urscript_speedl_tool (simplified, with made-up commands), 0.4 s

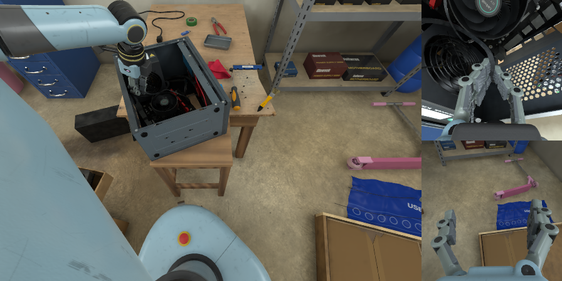R 505 365 63, 43 52 74, 90 -21 -38, 104. L -247 431 449, -25 96 8, -27 1 -96, 0. Camera 979, 0 86 51, 100 0 0

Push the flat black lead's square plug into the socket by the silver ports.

right: speedl(in_tool([0.000, 0.000, 0.000, 0.00, 0.00, 0.00]), a=5)
right: rq_move(0)
left: speedl(in_tool([0.004, -0.014, -0.046, -0.14, -0.22, -0.38]), a=5)
left: rq_move(254)
